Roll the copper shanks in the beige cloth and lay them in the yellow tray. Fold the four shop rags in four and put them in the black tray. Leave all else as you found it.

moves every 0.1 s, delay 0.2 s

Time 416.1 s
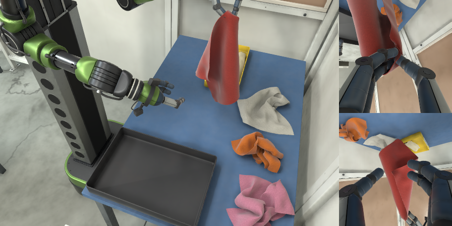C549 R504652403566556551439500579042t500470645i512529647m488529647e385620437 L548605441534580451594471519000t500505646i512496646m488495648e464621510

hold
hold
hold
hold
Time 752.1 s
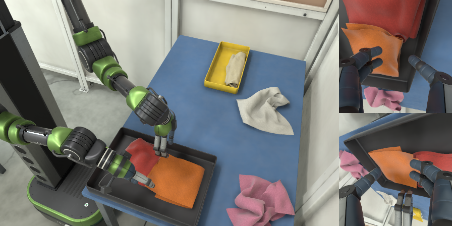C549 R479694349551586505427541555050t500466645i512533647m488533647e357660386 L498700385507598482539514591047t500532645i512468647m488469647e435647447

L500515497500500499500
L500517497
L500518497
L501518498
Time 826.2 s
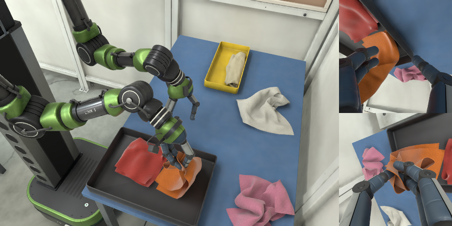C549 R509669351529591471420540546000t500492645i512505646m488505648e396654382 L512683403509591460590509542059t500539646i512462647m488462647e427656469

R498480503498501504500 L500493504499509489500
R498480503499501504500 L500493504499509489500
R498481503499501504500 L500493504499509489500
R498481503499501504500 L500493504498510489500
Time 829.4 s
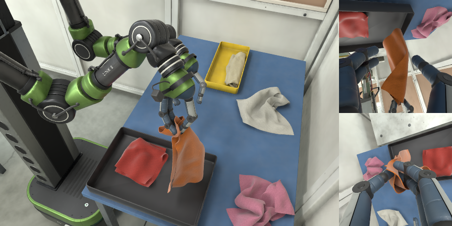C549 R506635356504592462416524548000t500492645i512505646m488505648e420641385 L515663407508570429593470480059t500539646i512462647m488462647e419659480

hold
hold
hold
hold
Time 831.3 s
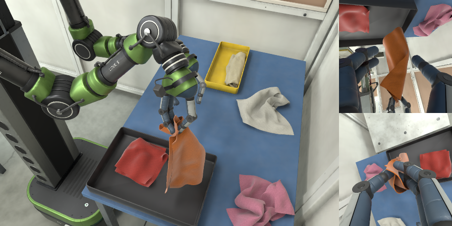C549 R504634356494590457418520554000t500492645i512504646m488505648e424638387 L515662406505567426595474483059t500539646i512462647m488462647e419659481

R495495499495508507500 L497498499494499506500
R495495499495508507500 L498498499494499505500
R496496499495508507500 L497497500495499505500
R496496499495508507500 L497498500495499505500
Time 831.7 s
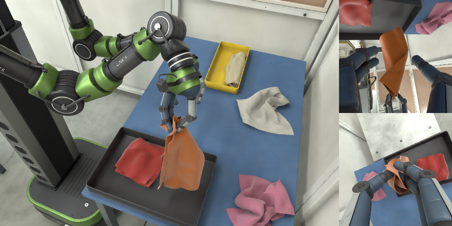C549 R503632356482587453422517561000t500492645i512504646m488505648e427635388 L514662406501562422597480485059t500539646i512462647m488462647e420659481

R496496499495508507500 L497498500495499506500
R496496499495508507500 L498498499495499506500
R496496500495508506500 L498498499495499506500
R496495500496508506500 L498498499495499506500
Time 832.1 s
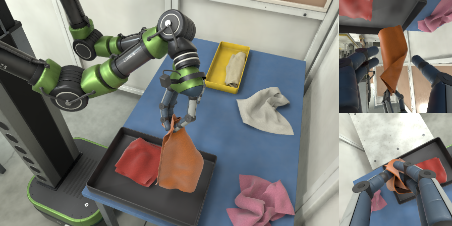C549 R502631355471582451427514567000t500492645i512504646m488505648e430631389 L514661406498557418598485487059t500539646i512462647m488462647e419659481

R495496499496508507500 L497498500494498506500
R495495499495508507500 L497497500494498505500
R495496499495508507500 L497497500495499505500
R496496499495508507500 L497497499495499505500
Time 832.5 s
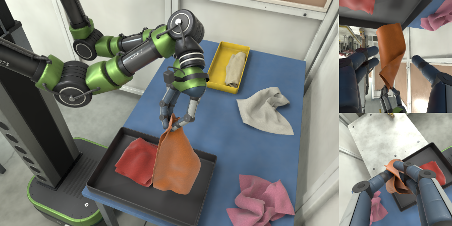C549 R501630355460577450432512572000t500492645i512504646m488505648e434628390 L513661406495552415599491489059t500539646i512462647m488462647e420659481

R496495498495508507500 L497498499495499505500
R496496498496507506500 L498498499495499505500
R496497499497505504500 L498499500
R497498499498503503500 L498499500498500502500
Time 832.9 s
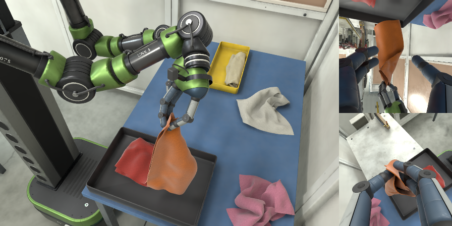C549 R500629355450570450438511578000t500492645i512504646m488505648e437624390 L513660406494547412600497491059t500539646i512462647m488462647e419659482

hold
hold
hold
hold
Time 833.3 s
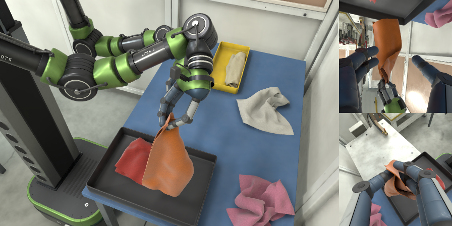C549 R499628355445567450441511580000t500492645i512504646m488505648e438622390 L512660406493544410600500492059t500539646i512462647m488462647e419659482

hold
hold
hold
hold
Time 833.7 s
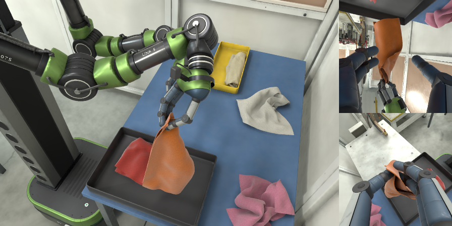C549 R499628355444566450441511580000t500492645i512504646m488505648e438622390 L512660406493544410600500492059t500539646i512462647m488462647e419659482

hold
hold
hold
hold
hold
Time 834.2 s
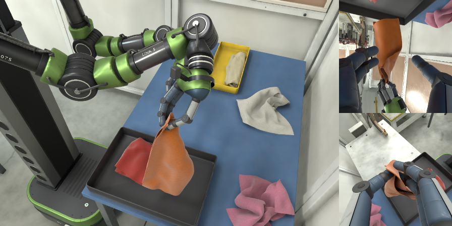C549 R499628355444566450441511580000t500492645i512504646m488505648e438622390 L512660406493544410600500492059t500539646i512462647m488462647e419659482

L497496496500499500500
L495493493500498500500
L491488487499497500500
L489484483499496500500
L487482480499495500500
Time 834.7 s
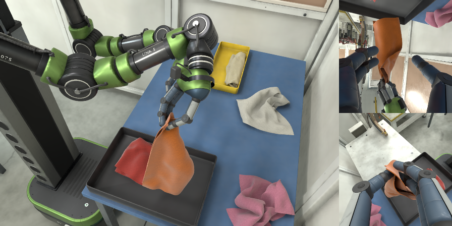C549 R499628355444566450441511580000t500492645i512504646m488505648e438622390 L512659405493544410600500493059t500539646i512462647m488462647e419659482

L487481479499494500500
L486481479499494500500
L486481479499495500500
L486481479499495500500
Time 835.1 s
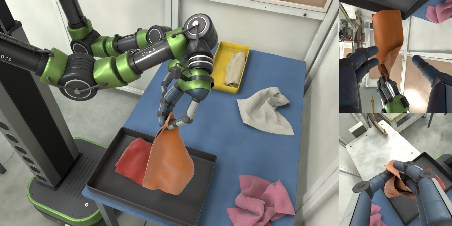C549 R499628355444566450441511580000t500492645i512504646m488505648e438622390 L509654399498543410600500498059t500539646i512462647m488462647e417659481

L487481479499495500500
L487481479499495500500
L487482480499495500500
L488484483499496500500
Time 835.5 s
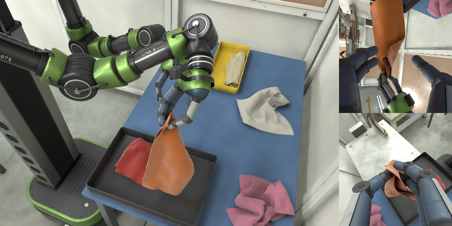C549 R499628355444566450441511580000t500492645i512504646m488505648e438622390 L505648392503542409600500504059t500539646i512462647m488462647e416659480

L490487486499497500500
L494491491
hold
hold
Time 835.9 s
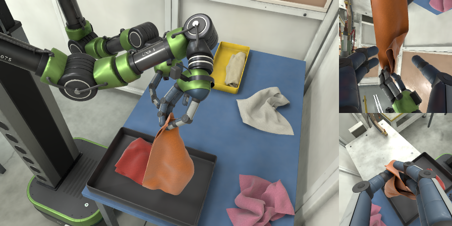C549 R499628355444566450441511580000t500492645i512504646m488505648e438622390 L501643386508541409600501509059t500539646i512462647m488462647e416659479

hold
L499501497
L499502493
L499504488
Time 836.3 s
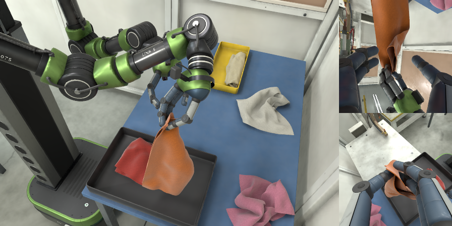C549 R499628355444566450441511580000t500492645i512504646m488505648e438622390 L501642385508541409600501509059t500539646i512462647m488462647e416659478

L500505484
L500505481
L501505480
L501506480
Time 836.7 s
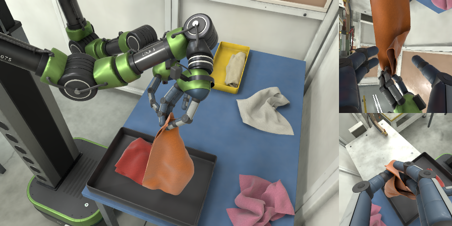C549 R499628355444566450441511580000t500492645i512504646m488505648e438622390 L501643381508541409600501509059t500539646i512462647m488462647e417659478

L500506480500501499500
L500506480
L500506481
L500505484
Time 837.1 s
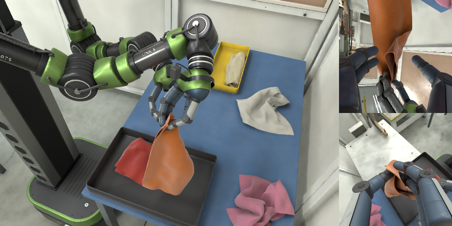C549 R499628355444566450441511580000t500492645i512504646m488505648e438622390 L502645375508541409600500509059t500539646i512462647m488462647e419658475

L500504487
hold
hold
L499499499
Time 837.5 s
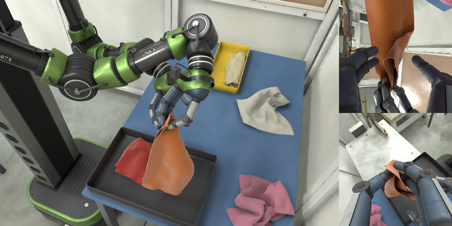C549 R499628355444566450441511580000t500492645i512504646m488505648e438622390 L502647370508541409600500508059t500539646i512462647m488462647e420658473

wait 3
Lt500496500i500504500m500504500
Lt500495500i500505500m500505500
Lt500495499i500505500m500505500
Lt500494499i500505500m500505500
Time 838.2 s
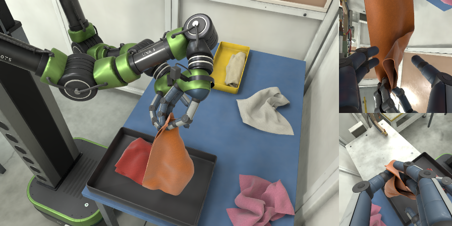C549 R499628355444566450441511580000t500492645i512504646m488505648e438622390 L502647369508541409600500508056t500537646i512464647m488464647e421658472

Lt500495500i500505500m500505500
Lt500495500i500505500m500505500
Lt500495500i500505500m500505500
Lt500495500i500505500m500505500
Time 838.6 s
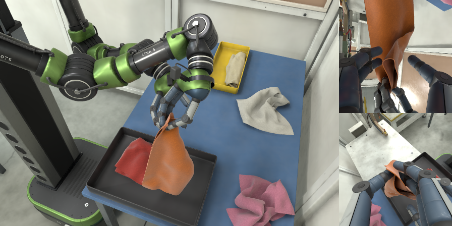C549 R499628355444566450441511580000t500492645i512504646m488505648e438622390 L502647369508541409600500508044t500530645i512470647m488469647e421658472

Lt500495500i500505500m500505500
Lt500495500i500505500m500505500
Lt500495500i500505500m500505500
Lt500495500i500505500m500505500
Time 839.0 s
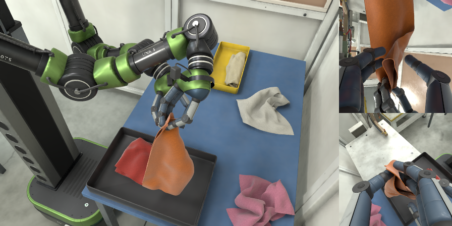C549 R499628355444566450441511580000t500492645i512504646m488505648e438622390 L502647369508541409600500508032t500525645i512475647m488475647e421658472

Lt500495500i500505500m500505500
Lt500495500i500505500m500505500
Lt500495500i500505500m500505500
Lt500495500i500505500m500505500
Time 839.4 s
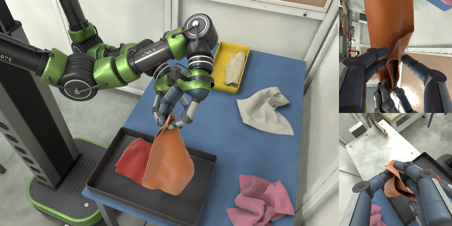C549 R499628355444566450441511580000t500492645i512504646m488505648e438622390 L502647369508541409600500508020t500518645i512481647m488481647e421658472

Lt500495500i500505500m500505500
Lt500495500i500505500m500505500
Lt500495500i500505500m500505500
Lt500495500i500505500m500505500
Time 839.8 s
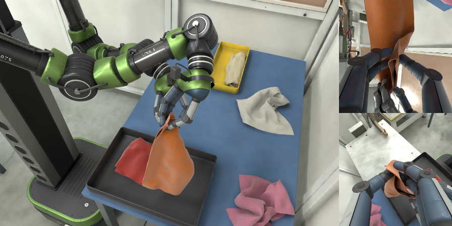C549 R499628355444566450441511580000t500492645i512504646m488505648e438622390 L502647369508541409600500508009t500512645i512487647m488487647e421658472

Lt500495500i500505500m500505500
Lt500495500i500505500m500505500
Lt500495500i500506500m500506500
Lt500493499i500507499m500507499
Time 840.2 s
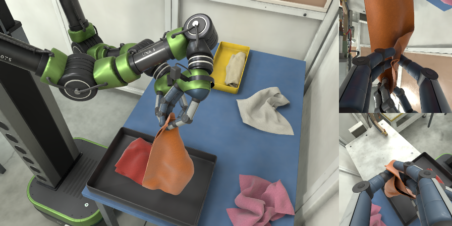C549 R499628355444566450441511580000t500492645i512504646m488505648e438622390 L502647369508541409600500508000t500508646i512491647m488491647e421658472

Lt500498499i500508499m500508499
Lt500488494i500510495m500510495
Lt500479489i500517492m500516492
Lt500472484i500521488m500520488
Li500521489m500520489
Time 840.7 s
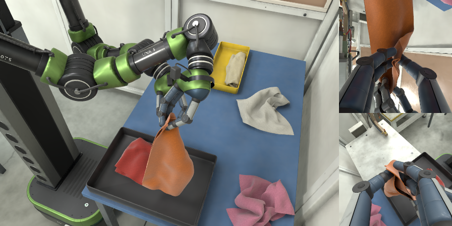C549 R499628355444566450441511580000t500492645i512504646m488505648e438622390 L502647369508541409600500508000t500508647i512494648m488494648e421658472

hold
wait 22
R498499499501500499500 L498498500501501500500
R497500499503499498500 L498497501503502501500
R496500498505498497500 L498495501505503501500
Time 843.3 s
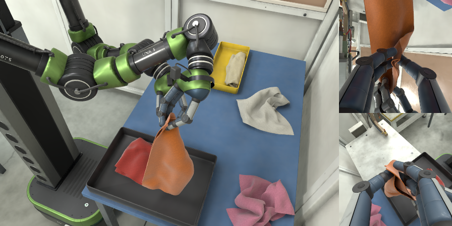C549 R499628355444566450441511580000t500492645i512504646m488505648e438622390 L502647369508541409600500508000t500507647i512494648m488495647e421658472

R494500497506497497500 L498495502506503501500
R494500496507497496500 L497493502507504501500
R493500496508497496500 L497492502509505501500
R493500496509496495500 L496492503510505502500
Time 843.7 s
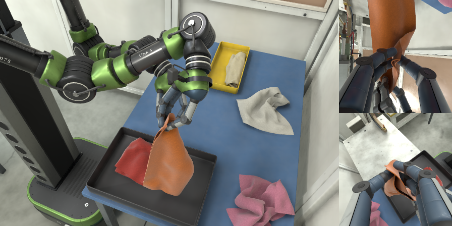C549 R498628354447571453440508579000t500492645i512504646m488505648e437623389 L502646370505545411600501505000t500507647i512494648m488495647e422657471

R493501496509496495500 L497492503510505502500
R493502496509496495500 L496492503510505502500t500474485
R493502497509496495500 L497491503510506501500
R494501497510496495500 L497491503510506501500
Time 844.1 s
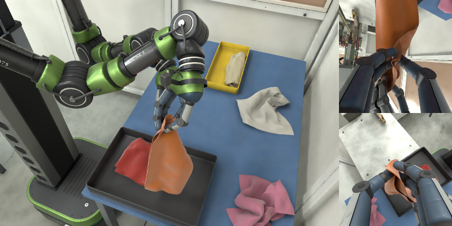C549 R496629353453578458437504577000t500492645i512504646m488505648e435626387 L501644371499555416600502500000t500507647i512494648m488495647e426656468

R494502497510496495500 L497491503509506502500
R494502497510497495500 L496492503509505502500
R494503498509497495500 L496492503510505502500
R494503499509496495500 L496492503510505502500
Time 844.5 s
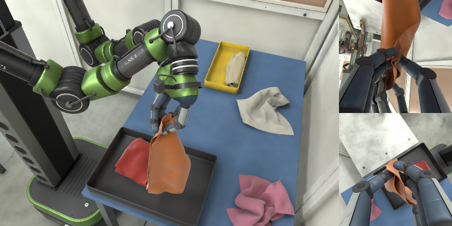C549 R495630352460584465433499574000t500492645i512504646m488505648e433629385 L500642372493563423600504494000t500507647i512494648m488495647e431653464

R493503500509496495500 L497491503510506502500
R494503500510496495500 L497491503510506502500
R494503500510496495500 L497491503510506501500
R495503500510496495500 L497492503510505501500
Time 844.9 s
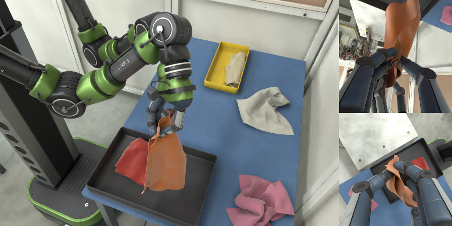C549 R494631352466590472430496571000t500492645i512504646m488505648e431631382 L499640373487571431599507489000t500507647i512494648m488495647e436651459

R494503501509496495500 L496492502510505502500
R495503502509496495500 L496492502510505502500
R495503502509496495500 L496492503510505502500
R495504502509496495500 L496492503509506502500
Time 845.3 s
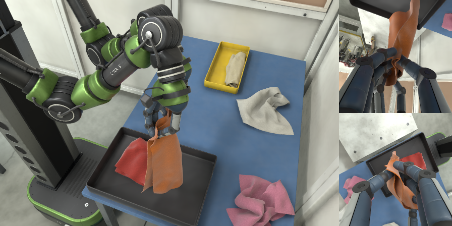C549 R492633352472594481427492567000t500492645i512504646m488505648e428633380 L498637374482578440598511484000t500507647i512494648m488495647e440647455

R495503503509497495500 L497492503509506502500
R495503503509497496500 L497492503509505501500
R496502503508497496500 L497492502509505501500
R496502503507497497500 L497494502507504501500
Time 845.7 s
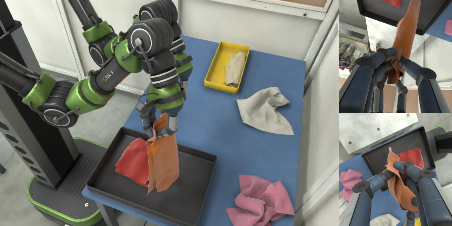C549 R491634353478597489423490563000t500492645i512504646m488505648e426635378 L498635375476583450597515479000t500507647i512494648m488495647e445644451

R497502502505498497500 L498495502505503501500
R498501502 L498497502
R499500501502499499500
hold
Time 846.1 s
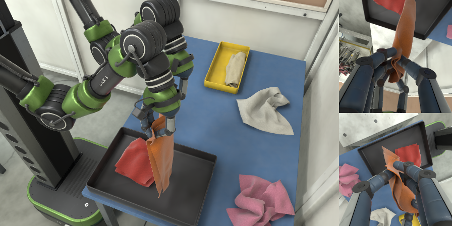C549 R490635353482598496421488560000t500492645i512504646m488505648e424637376 L497634375474587457596517476000t500507647i512494648m488495647e447640447

R499499501
hold
hold
hold
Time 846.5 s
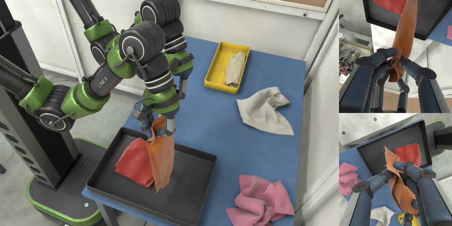C549 R491635354482598497421488560000t500492645i512504646m488505648e424637375 L497633376473587458595518476000t500507647i512494648m488495647e448640447

hold
hold
hold
R499499501 L499499501
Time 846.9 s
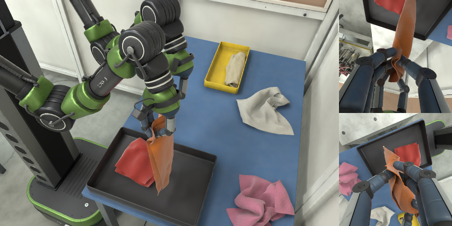C549 R491635354482598497421488559000t500492645i512504646m488505648e424637375 L497633376473587458595518476000t500507647i512494648m488495647e448640447

hold
hold
hold
hold
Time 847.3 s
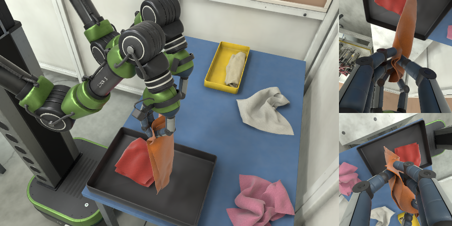C549 R491635354482598497421488560000t500492645i512504646m488505648e424637375 L497633376473587458595518476000t500507647i512494648m488495647e448640447

hold
hold
hold
hold
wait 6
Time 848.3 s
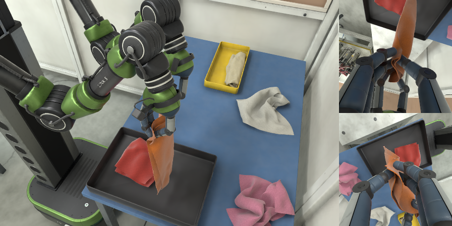C549 R491635354482598497421488560000t500492645i512504646m488505648e424637375 L497633376473587458595518476000t500507647i512494648m488495647e448640447

hold
hold
hold
hold
